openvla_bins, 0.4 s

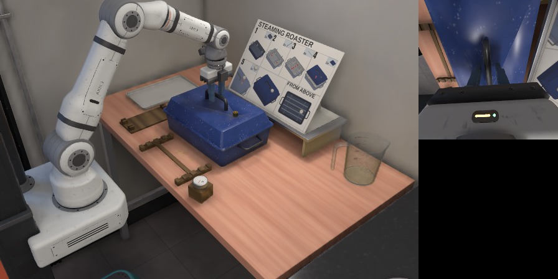R 26 -156 1526, 1 82 58, 78 -37 51, 32. Base. Camera 1781, -2 -82 -57

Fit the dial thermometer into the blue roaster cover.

127 121 123 128 128 128 73 128 128 128
